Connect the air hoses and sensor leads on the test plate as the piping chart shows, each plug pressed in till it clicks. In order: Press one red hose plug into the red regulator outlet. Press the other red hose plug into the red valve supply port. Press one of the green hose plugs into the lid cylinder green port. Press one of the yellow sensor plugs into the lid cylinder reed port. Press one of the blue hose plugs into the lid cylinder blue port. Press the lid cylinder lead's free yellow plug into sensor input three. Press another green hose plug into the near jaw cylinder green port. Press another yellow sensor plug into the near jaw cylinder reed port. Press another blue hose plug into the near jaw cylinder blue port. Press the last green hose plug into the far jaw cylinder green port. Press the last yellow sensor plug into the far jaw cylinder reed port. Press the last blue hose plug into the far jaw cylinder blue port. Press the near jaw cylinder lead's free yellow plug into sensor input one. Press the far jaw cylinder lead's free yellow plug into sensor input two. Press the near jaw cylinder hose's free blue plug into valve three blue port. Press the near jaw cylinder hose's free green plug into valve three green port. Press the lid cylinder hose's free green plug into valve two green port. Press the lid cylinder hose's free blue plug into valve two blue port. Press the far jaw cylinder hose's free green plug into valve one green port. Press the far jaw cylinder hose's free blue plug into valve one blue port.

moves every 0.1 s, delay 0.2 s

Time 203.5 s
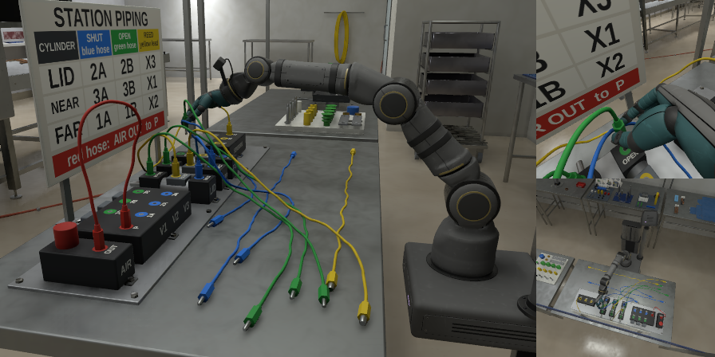C518 R450552532431560459458513590002t510530604i513550605m506538553e567536500

R520470497500506500500
R516476497500505500500
R509485499
R504493499
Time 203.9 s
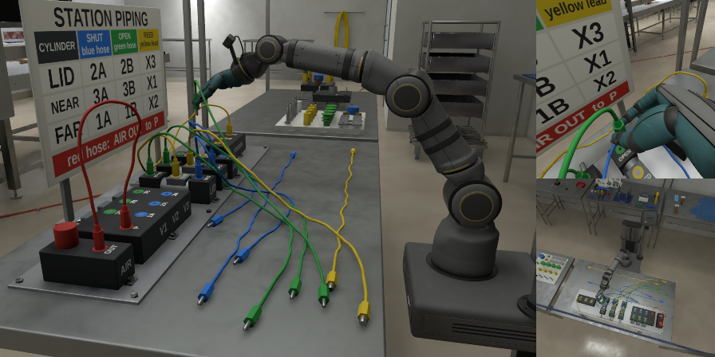C518 R457542530429560464465514593002t510530604i513550605m506538553e572532496

hold
hold
hold
hold
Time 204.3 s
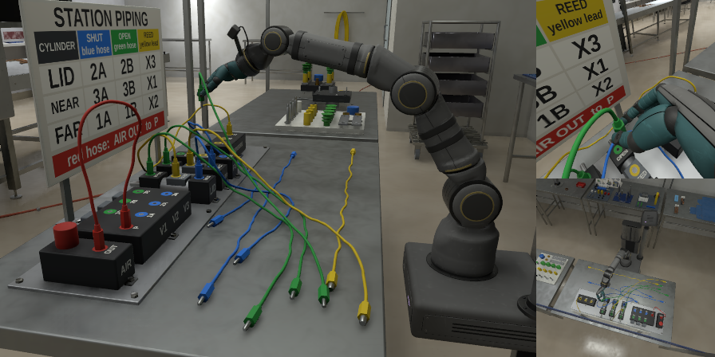C518 R460537530428560467468514594002t510530604i513550605m506538553e574531495

hold
hold
hold
hold
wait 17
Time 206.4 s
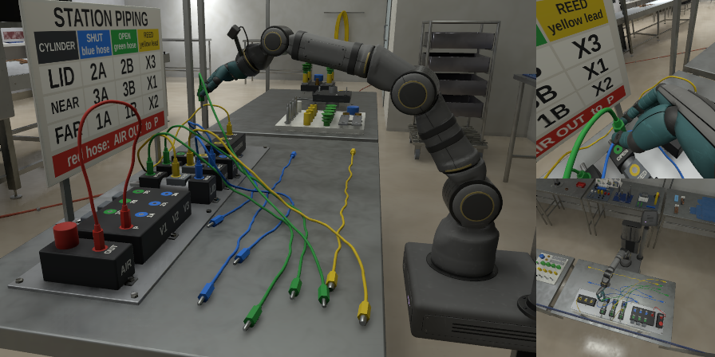C518 R460537530428560467468514594002t510530604i513550605m506538553e574531495

hold
R491503504
R481506507500501500500
R472510509500502500500
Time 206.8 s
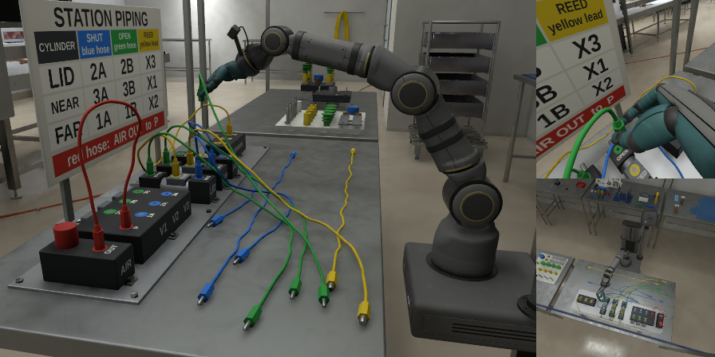C518 R460537530428560467468514594002t510530604i513550605m506538553e574531495

R470513509
R474517509
R480522509t504517494i503484494
R488524507t504516495i503486495
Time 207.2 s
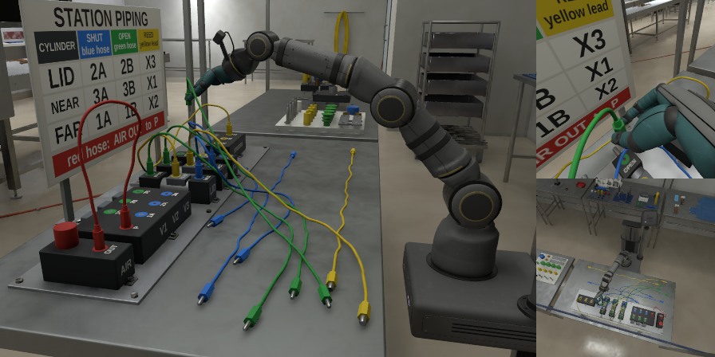C518 R451541532427561468470514594002t510530604i513550605m506538553e565538498

R493526505t504515495i502486495
R499526504
R505526502
R516520502500499500500
